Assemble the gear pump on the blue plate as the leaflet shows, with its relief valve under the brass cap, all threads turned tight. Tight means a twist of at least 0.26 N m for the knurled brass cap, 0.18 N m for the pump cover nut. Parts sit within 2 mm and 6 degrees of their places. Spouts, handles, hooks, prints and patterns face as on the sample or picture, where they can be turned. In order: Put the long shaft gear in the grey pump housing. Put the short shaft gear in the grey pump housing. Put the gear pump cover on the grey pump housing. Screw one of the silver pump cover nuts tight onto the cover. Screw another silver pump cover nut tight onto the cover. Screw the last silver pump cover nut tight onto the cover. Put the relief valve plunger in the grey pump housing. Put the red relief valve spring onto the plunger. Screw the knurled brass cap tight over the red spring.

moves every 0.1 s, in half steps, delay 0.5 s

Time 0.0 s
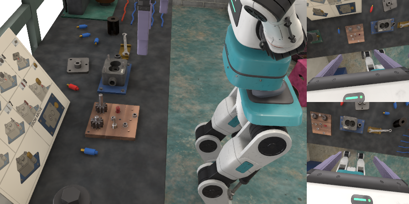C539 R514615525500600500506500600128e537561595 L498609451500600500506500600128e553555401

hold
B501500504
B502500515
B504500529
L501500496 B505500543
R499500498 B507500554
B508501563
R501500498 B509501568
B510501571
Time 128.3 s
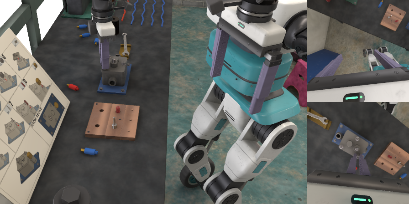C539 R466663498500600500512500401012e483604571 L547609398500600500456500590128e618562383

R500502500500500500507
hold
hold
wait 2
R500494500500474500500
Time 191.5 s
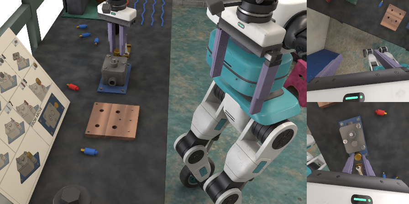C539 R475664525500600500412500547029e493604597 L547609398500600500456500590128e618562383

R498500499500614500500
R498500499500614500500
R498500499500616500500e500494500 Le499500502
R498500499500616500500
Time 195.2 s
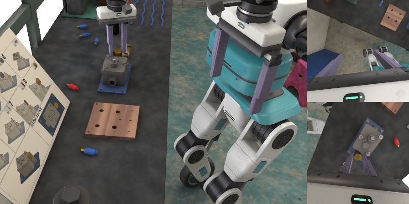C539 R474664525500600500416500446036e493602597 L547609398500600500456500590128e618562383

R500500500500386500500e503494503
R500500500500384500500
R500500500500384500500
R500500500500386500500
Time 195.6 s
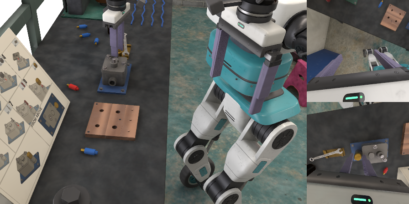C539 R474664525500600500488500401036e493603597 L547609398500600500456500590128e618562383

R500500500500386500500
R500500500500386500500
R502500501501386498500
R500500500501384498500e498498499
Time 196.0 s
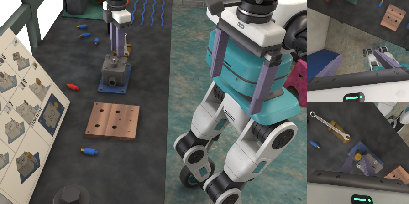C539 R474664525500600500569500428036e493603597 L547609398500600500456500590128e618562383

R500500500500384500500
R500500500500386500500
R500500500500386500500
R500500500500384500500e499498502
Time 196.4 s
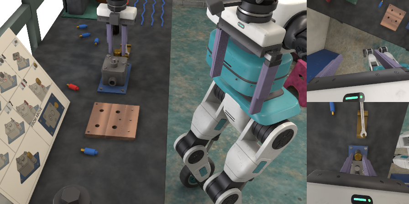C539 R474664525500600500600500506036e493604597 L547609398500600500456500590128e618562383

R500500500500384500500
R500500500500386500500
R500500500500386500500
R500500500500386500500e498498499
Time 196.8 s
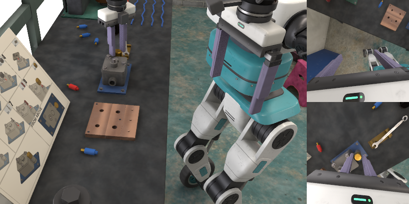C539 R474664525500600500559500581036e493604597 L547609398500600500456500590128e618562383

R500500500500386500500
R500500500500392500464
R500500500502434501500
R500500500502478501500
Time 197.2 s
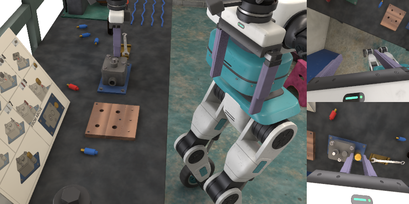C539 R474664525500600500475500597036e493604597 L547609398500600500456500590128e618562383

hold
R500500500500508500500
R500500500500550500500
R500500500500594500500e499494502
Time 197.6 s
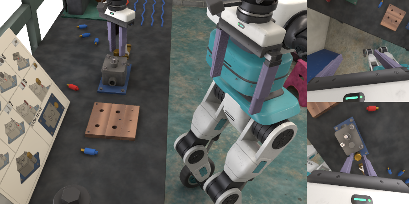C539 R474664525500600500413500549034e493604597 L547609398500600500456500590128e618562383

R500500500500610500500
R500500500500614500500
R500500500500614500500
R500500500500614500500
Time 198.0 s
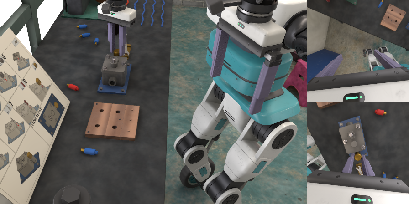C539 R474664525500600500414500552029e493604597 L547609398500600500456500590128e618562383

R500500500500616500500e499496502
R500500500500616500500
R500500500500614500500
R500500500500614500500
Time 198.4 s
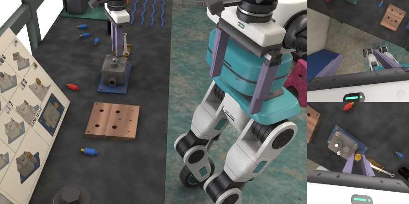C539 R474664525500600500481500598029e493604597 L547609398500600500456500590128e618562383

R500500500500616500500e498496499
R500500500500616500500
R500500500500614500500
R498500499500614500500
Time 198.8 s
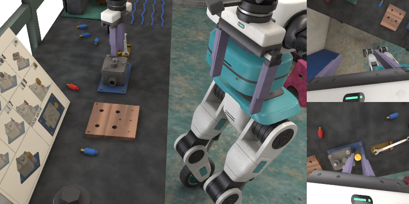C539 R474664525500600500564500577029e493604597 L547609398500600500456500590128e618562383

R498500499500616500500e496496499
R498500499500616500500
R498500499500616500500
R498500499500614500500
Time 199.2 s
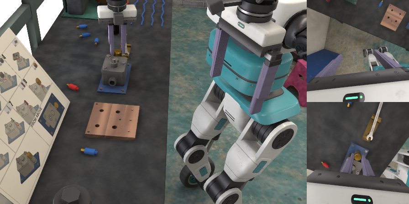C539 R475664525500600500600500500029e493603598 L547609398500600500456500590128e618562383

R498500499500614500500e499494498 Le499500502
R498500499500616500500
R498500499500616500500
R498500499500616500500
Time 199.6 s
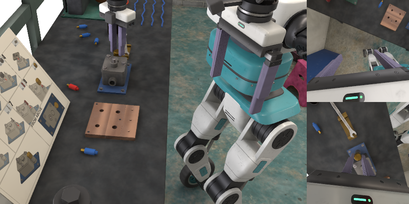C539 R475664525500600500563500423029e493603598 L547609398500600500456500590128e618561383

R498500499500616500500
R498500499500614500500e502494501
R498500499500614500500
R498500499500608500500
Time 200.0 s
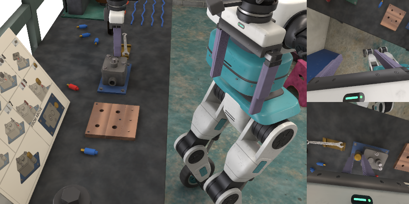C539 R475664525500600500481500402029e493603597 L547609398500600500456500590128e618562383

R498500499500566500500
R498500499500522500500
hold
hold
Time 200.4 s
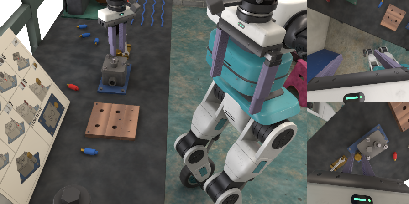C539 R475664525500600500412500452029e493602597 L547609398500600500456500590128e618561383

R499500502500500500510
R499500502500500500507
hold
hold
